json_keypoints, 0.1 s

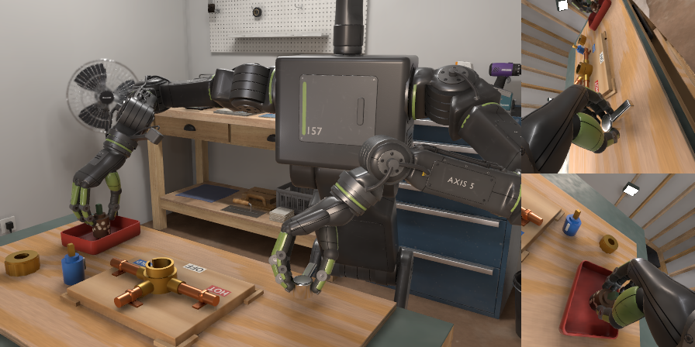R 362 -421 61, 0 -1 -100, 93 -38 0, 28, tips 15 24 124, 21 67 125, 4 67 126, -13 59 122, -28 61 109. L 454 50 52, 33 3 -94, -10 100 0, 25, tips 15 -28 124, 21 -69 125, 4 -67 126, -12 -63 122, -28 -65 109. Base. Camera 1094 258 405, -89 -39 -26, -40 92 -1
{"right": {"points": [361.5, -419.9, 180.6, 339.9, -411.6, 60.5, 384.0, -429.5, 60.7], "thumb": [14.6, 24.2, 124.2], "index": [20.7, 66.5, 125.4], "middle": [3.6, 66.9, 125.6], "ring": [-12.9, 59.4, 122.0], "little": [-27.5, 61.4, 109.2]}, "left": {"points": [414.1, 46.0, 164.8, 451.7, 72.2, 51.7, 456.0, 27.7, 51.6], "thumb": [15.3, -28.1, 124.0], "index": [21.5, -68.5, 125.0], "middle": [3.8, -67.1, 125.9], "ring": [-12.4, -63.0, 121.8], "little": [-27.9, -64.8, 109.5]}, "base": [0.0, 0.0, 0.000]}

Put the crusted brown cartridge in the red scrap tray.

{"right": {"points": [361.6, -419.0, 176.3, 346.9, -413.5, 56.2, 377.3, -425.8, 56.4], "thumb": [16.3, 44.7, 118.6], "index": [20.2, 53.7, 121.6], "middle": [3.8, 58.2, 122.6], "ring": [-12.9, 59.3, 122.1]}, "left": {"points": [414.2, 46.5, 165.0, 452.5, 65.1, 51.8, 455.3, 35.6, 51.8], "thumb": [17.5, -45.2, 119.0], "index": [20.5, -54.9, 121.1], "middle": [4.6, -63.8, 124.8], "ring": [-12.4, -63.1, 121.8], "little": [-27.8, -64.7, 109.5]}, "base": [0.0, -0.1, 0.000]}
